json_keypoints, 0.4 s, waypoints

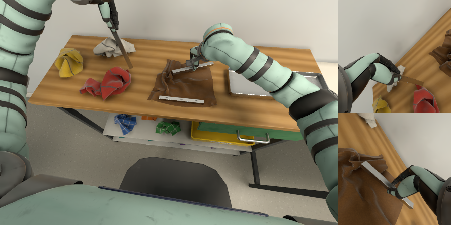R 568 -23 895, 0 0 -100, 94 35 0, 2, tips 13 29 104, 13 49 105, 6 38 52. L 526 239 1067, 0 0 -100, -100 -2 0, 2, tips 13 -33 103, 17 -45 104, 3 -51 105. Base. Head 8 55. Camera 147 11 1313, 42 8 -90, 14 -99 -2
{"right": {"points": [568.2, -23.5, 1014.6, 557.4, -26.9, 894.6, 578.4, -19.2, 894.6], "thumb": [12.7, 28.6, 104.3], "index": [13.3, 49.4, 105.4], "middle": [5.6, 38.0, 52.5]}, "left": {"points": [526.3, 238.8, 1187.2, 515.4, 238.3, 1067.2, 537.5, 238.7, 1067.3], "thumb": [12.7, -33.2, 103.4], "index": [17.1, -45.0, 104.2], "middle": [2.9, -50.8, 105.1]}, "base": [0.0, 0.0, 0.000], "head": [0.141, 0.960]}

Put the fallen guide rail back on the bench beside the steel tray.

{"right": {"points": [614.4, -85.0, 1034.3, 604.4, -87.9, 914.3, 623.9, -83.4, 914.3], "thumb": [17.6, 61.7, 86.4], "index": [20.2, 17.2, 86.3], "middle": [5.6, 38.0, 52.3]}, "left": {"points": [525.9, 238.6, 1188.2, 516.1, 238.2, 1068.2, 536.1, 238.6, 1068.2], "thumb": [11.2, -43.0, 99.5], "index": [17.0, -44.6, 104.0], "middle": [3.7, -41.8, 100.7]}, "base": [0.2, 0.0, 0.000], "head": [0.139, 0.960]}
